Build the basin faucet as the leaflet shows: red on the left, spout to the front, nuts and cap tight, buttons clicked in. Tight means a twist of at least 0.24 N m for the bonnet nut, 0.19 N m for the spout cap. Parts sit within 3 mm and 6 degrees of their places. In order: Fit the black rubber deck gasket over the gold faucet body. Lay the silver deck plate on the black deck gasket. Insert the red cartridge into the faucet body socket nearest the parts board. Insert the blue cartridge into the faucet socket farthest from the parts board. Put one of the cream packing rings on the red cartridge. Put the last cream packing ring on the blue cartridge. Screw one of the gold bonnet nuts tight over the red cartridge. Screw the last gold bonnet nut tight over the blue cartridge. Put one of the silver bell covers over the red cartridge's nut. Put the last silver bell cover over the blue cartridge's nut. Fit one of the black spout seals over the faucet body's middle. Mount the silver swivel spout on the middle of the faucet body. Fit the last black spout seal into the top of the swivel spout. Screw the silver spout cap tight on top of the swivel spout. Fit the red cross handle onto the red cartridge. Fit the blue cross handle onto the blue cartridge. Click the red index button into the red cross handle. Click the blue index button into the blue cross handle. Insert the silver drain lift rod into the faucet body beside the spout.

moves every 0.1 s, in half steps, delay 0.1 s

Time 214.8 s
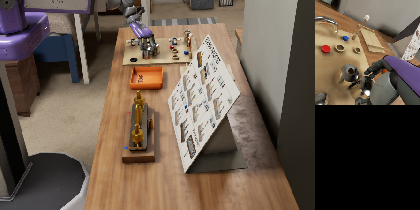C532 R479692681500600500571500429054t515513622i524582623m506582622r491532579l482532570e435636686

hold
hold
hold
R499498496
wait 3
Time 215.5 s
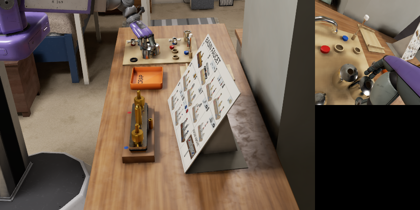C532 R479692681500600500571500429054t515513622i524582623m506582622r491532579l482532570e435636686

R499500498500502500500t500503500i500495500m500497500
Rt500504500i500494500m500496500
Rt500504500i500494500m500496500
Rt500503500i500495500m500496500
Ri500495500m500496500
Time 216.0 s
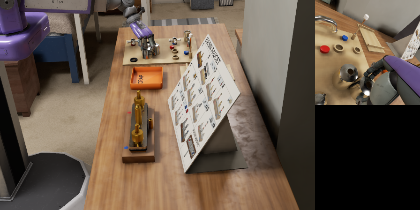C532 R479692680500600500570500429045t515516622i524575623m506577622r491532579l482532570e436636686

Rt500498500m500496500
Rt500497500i500501500m500496500
Rm500496500
Rm500496500
Rt500507499i499497500m500499500r500499498
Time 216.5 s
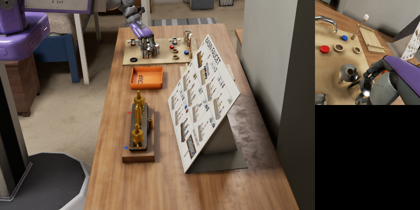C532 R479692680500600500570500429045t515514622i524575623m506573623r491532579l482532570e436636686

Rt501515498i499493500m500496499r500499496l501500497
Rt501520496i499490499m500493497l501499496
Rm500491497r500499496l502499496
Rt501516497i499491498m500490497r500499496l501499496
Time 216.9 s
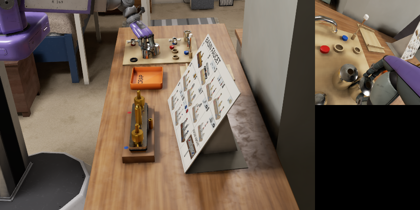C532 R479692681500600500570500429041t515517622i523573623m506573623r491531576l483532567e436636686

Rt501513498i499492499m500491498r500499496l501499496
R499496498r500499496l501499496
R499484498m500492498r500499496l501500496
R498470499i500493499r500499496
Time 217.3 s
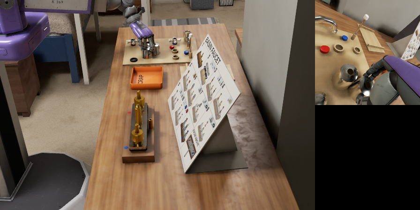C532 R479692680500600500570500429040t515517622i523572623m506572623r492530572l484530562e436636686

R498466499r500499496l500500498
R498472499r500499496l500500498
R499482498t501516497i499493499m499492498r500500496
Rt501518496i499492498m499491497r500500496l500501499
